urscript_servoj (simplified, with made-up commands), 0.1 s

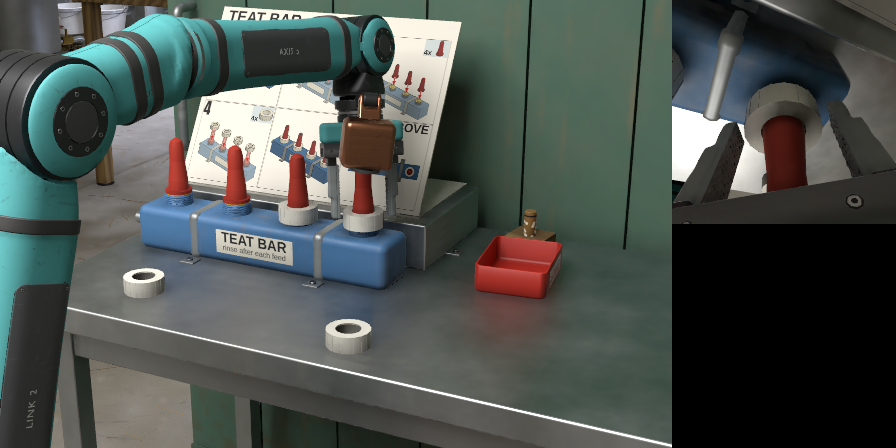R joints 3 10 86 -9 94 136, 721 -69 105, -18 -15 -97, 66 -75 -1, 67. Camera -518 -839 583, 79 52 -32, 55 -84 -1
servoj([0.0492, 0.1735, 1.5014, -0.1629, 1.6389, 2.3746])
rq_move(100)

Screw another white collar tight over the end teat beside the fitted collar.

servoj([0.0247, 0.1204, 1.5662, -0.2355, 1.5015, 1.8043])
